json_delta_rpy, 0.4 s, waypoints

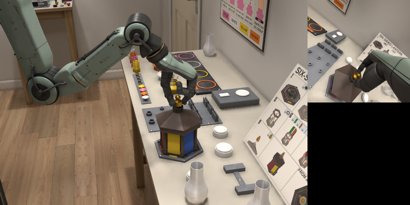R 496 -234 1028, -5 -1 -100, 96 -27 -5, 8, tips 18 38 148, 22 76 150, 8 54 84, -14 49 74. Base. Camera 20 -1108 1556, 36 80 -47, 90 -43 -3

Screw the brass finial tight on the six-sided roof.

{"arm": {"position": {"x": 0.1, "y": 0.5, "z": 0.4}, "grip": 0.13, "thumb": {"thumb_x": -2.7, "thumb_y": -4.5, "thumb_z": 0.0}, "index": {"index_x": 2.5, "index_y": 5.2, "index_z": 0.0}, "middle": {"middle_x": 0.0, "middle_y": 0.0, "middle_z": -0.7}, "ring": {"ring_x": 0.0, "ring_y": 0.5, "ring_z": -0.3}}}
